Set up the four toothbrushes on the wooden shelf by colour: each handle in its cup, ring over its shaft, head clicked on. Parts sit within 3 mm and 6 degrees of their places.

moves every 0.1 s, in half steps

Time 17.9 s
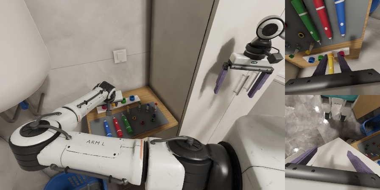C540 R600599364500600500402500519128e661536320 L453647392487586549405503469041e447571288

L500508460465496487500
L500508461466496489500
L498508462468498489500
L500508460467498487500
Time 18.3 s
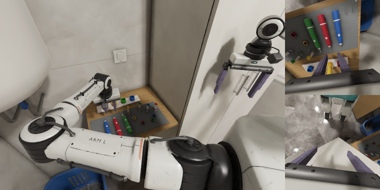C540 R600599364500600500402500519128e661536320 L453648384494597525406503466041e448573293

L500508460465496487500
L498508462466496489500
L498506462466498489500
L498506460466498489500
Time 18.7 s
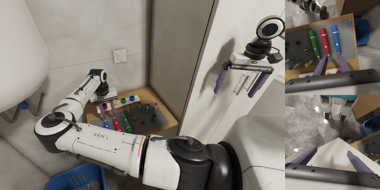C540 R600599364500600500402500519128e661536320 L453650375504600499407503463041e449577301

L500506461468496489500
L498506462468496489500
L498506462466498489500
L498508462466498489500e519514544
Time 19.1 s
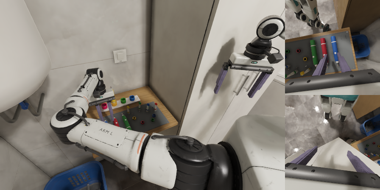C540 R600599364500600500402500519128e661536320 L453651366513596474408502460041e452582309

L499508464468498489500
L499510468468498489500
L500512472471498492500
L501508485483498496500
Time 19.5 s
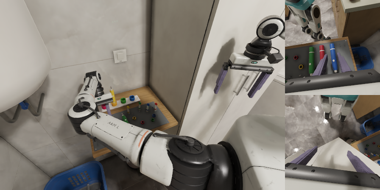C540 R600599364500600500402500519128e661536320 L453653359522585452409501459041e458586319

hold
hold
hold
L498516501
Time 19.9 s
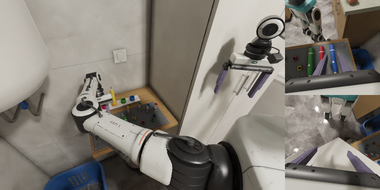C540 R600599364500600500402500519128e661536320 L453653358523584451409500458041e459586320

L498530501
L500534500
L500530500
L500520500
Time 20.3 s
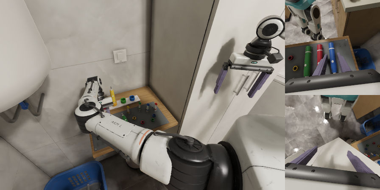C540 R600599364500600500402500519128e661536320 L453660358523584451409500458041e460589321

hold
hold
hold
L498498501500500500460
hold
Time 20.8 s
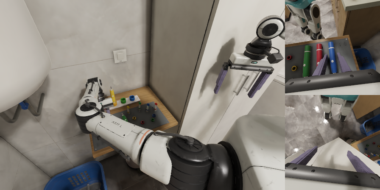C540 R600599364500600500402500519128e661536320 L453661358523584451409500458041e460589321

hold
hold
hold
hold
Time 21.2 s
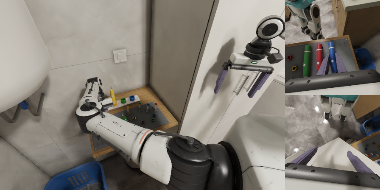C540 R600599364500600500402500519128e661536320 L453661358523584451409500458024e460589322

L501490502503500501500
L501470502508500503500
L500450506515500505500
L502436512526502507500
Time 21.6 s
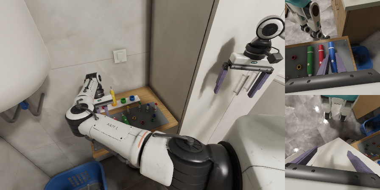C540 R600599364500600500402500519128e661536320 L453653360519589458409500459024e456585316

L506432521532502511500
L511432528535502513500
L516436537534504511500
L521440543534504511500
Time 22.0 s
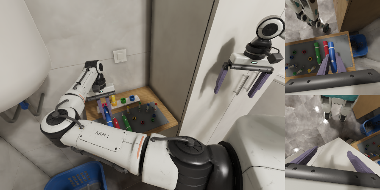C540 R600599364500600500402500519128e661536320 L455638367509598484408502461024e450578304

L524448551534502511500
L528454558535502513500
L532462563535504513500
L534468566535504513500
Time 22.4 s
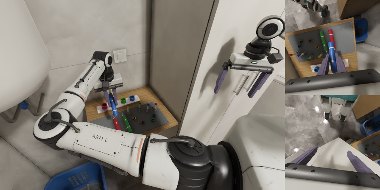C540 R600599364500600500402500519128e661536320 L462629380499599510407503464024e449576300

L535476570534502511500
L536482572534502511500
L536490572535504513500
L536496572535504513500
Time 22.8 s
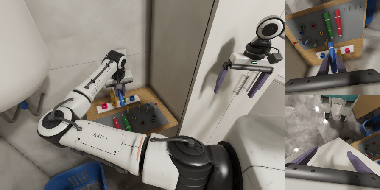C540 R600599364500600500402500519128e661536320 L470625396490593536406503467024e450576302

L536502572535502513500
L534506573535502513500
L531512572535504513500
L529518570537504512500
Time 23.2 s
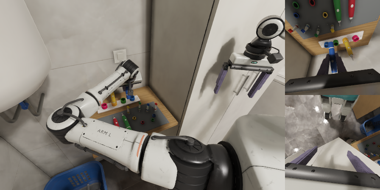C540 R600599364500600500402500519128e661536320 L477627412482579559405502470024e451579307

L525526565537504512500
L522534562535502513500e508516521
L514538553532502511500
L503536537528502511500
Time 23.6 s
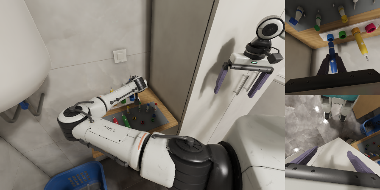C540 R600599364500600500402500519128e661536320 L482635425478559578404501472024e454583311

L496530519518502508500
L497514508
hold
hold
hold
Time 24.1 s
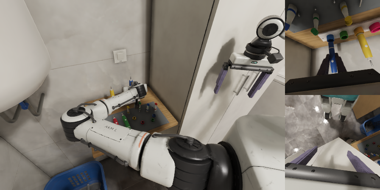C540 R600599364500600500402500519128e661536320 L481638427477554581404500473024e454585312

hold
hold
L497498499
hold
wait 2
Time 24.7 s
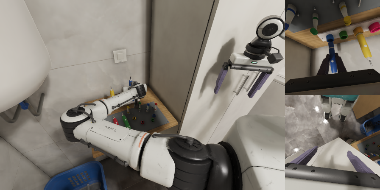C540 R600599364500600500402500519128e661536320 L481637427477554581404500473024e454585312

L502512499
L502524499
L500528500
L500528500
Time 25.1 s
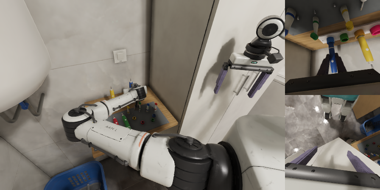C540 R600599364500600500402500519128e661536320 L481642427477554581404500473024e454586313

L500526500
L502524499
L500514500
hold
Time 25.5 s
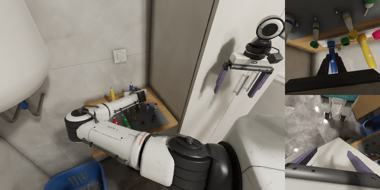C540 R600599364500600500402500519128e661536320 L481646427477554581404500473024e455588313

hold
hold
hold
L500502500500500500517
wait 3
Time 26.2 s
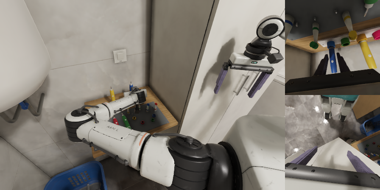C540 R600599364500600500402500519128e661536320 L481646427477554581404500473041e455588313

hold
hold
L503492490
L507482474
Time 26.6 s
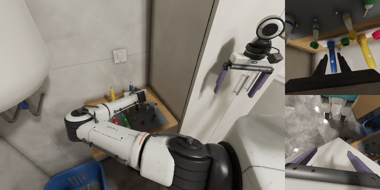C540 R600599364500600500402500519128e661536320 L481646426477554581404500473041e455588313

L510474464495498498500
L509474460485498495500
L507476461477498491500
L505480457470496490500
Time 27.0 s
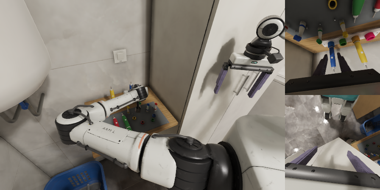C540 R600599364500600500402500519128e661536320 L483640417478563575404501471041e452583309

L504484454468498489500
L497488454467498487500
L494492451465498487500
L492498450465498487500
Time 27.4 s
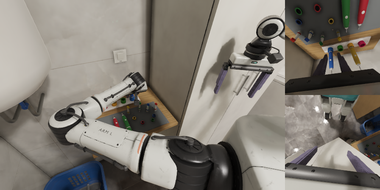C540 R600599364500600500402500519128e661536320 L483637407484581556405502469041e451580307

L489504449465496487500
L485506450467496487500
L485510450467498487500
L483510451466498489500
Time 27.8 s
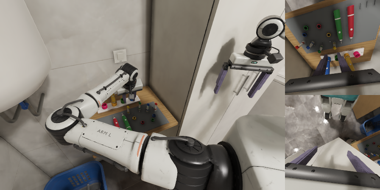C540 R600599364500600500402500519128e661536320 L480639395492594533406504467041e451579306

L482512451466496489500
L480516454465496487500
L480518454465496487500
L479518455468498489500
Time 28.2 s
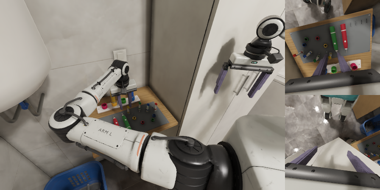C540 R600599364500600500402500519128e661536320 L476642384501600507407503463041e452580308

L479518457468498489500
L479518457466496489500
L478520459466496489500
L479522461468498489500e512506525
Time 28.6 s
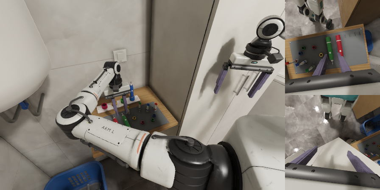C540 R600599364500600500402500519128e661536320 L471646375510598482408502461041e454582312

L479522461468498489500
L480522463468498489500
L481524467468498489500
L483524472470498490500
